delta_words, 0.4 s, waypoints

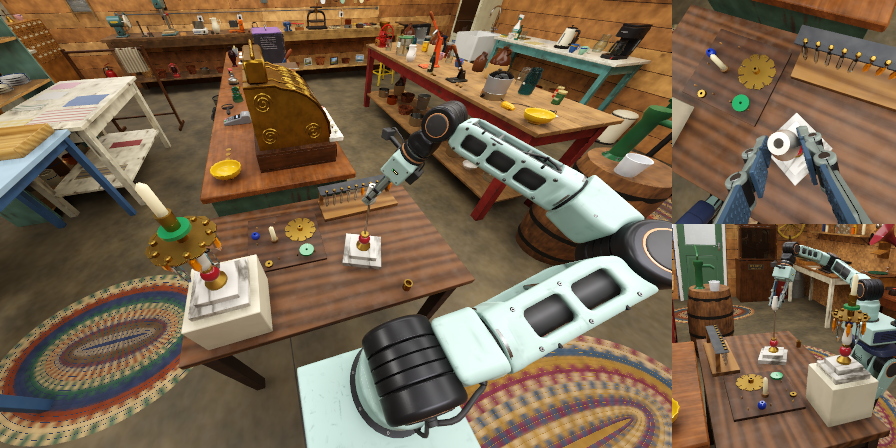R 110 440 521, -37 89 27, 59 1 80, 35. Base. Camera 1523, 0 74 67, 100 0 0

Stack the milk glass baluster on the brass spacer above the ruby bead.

R down 100 tipaway 0 close 10 B500500500
